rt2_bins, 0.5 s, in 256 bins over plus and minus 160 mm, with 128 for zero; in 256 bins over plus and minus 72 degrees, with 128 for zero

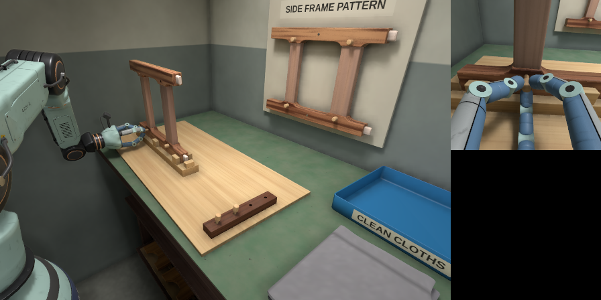R 479 456 75, 99 -16 0, -14 -89 -44, 8, tips 0 -11 145, 11 7 146, -10 7 146. Base. Camera 24 -461 467, 64 62 -45, 69 -72 -1

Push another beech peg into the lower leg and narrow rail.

0 134 127 128 232 115 120 255 128 128 128 128 128 128 128 128 128 128 128 128
